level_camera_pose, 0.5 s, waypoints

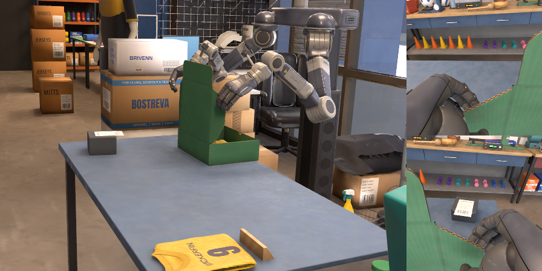R -85 334 2251, -2 84 -54, -99 -8 -8, 30, tips 16 24 124, 21 70 125, 4 68 125, -13 70 121, -28 72 109. L 86 334 1911, -43 85 30, 66 7 75, 31, tips 15 -23 124, 21 -68 125, 4 -70 125, -13 -69 122, -28 -72 109. Base. Camera 1385, 1 23 97, 100 -3 0
R479583813498584446401492492030t500500500i500500500m500500500r500500500l500500500 L522583728457585530566507575031t500500500i500500500m500500500r500500500l500500500 B500500500

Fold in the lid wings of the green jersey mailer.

R479583813498585447401492491017t500506500i500494500m500490500r500492500l500490500 L521583728458585531566506575016t500493500i500509500m500508500r500511500l500510500
